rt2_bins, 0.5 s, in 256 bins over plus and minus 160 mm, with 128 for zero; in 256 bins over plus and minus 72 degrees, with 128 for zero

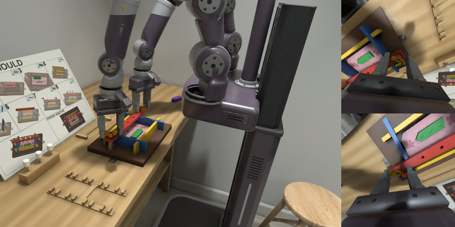R 318 67 80, 0 -1 -100, 35 93 -1, 47. L 318 298 82, 1 1 -100, 67 74 1, 47. Base. Camera -48 911 494, 25 -87 -43, -94 -32 9

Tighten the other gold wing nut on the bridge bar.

0 128 128 128 129 129 235 128 128 128 129 127 128 234 128 128 128 128
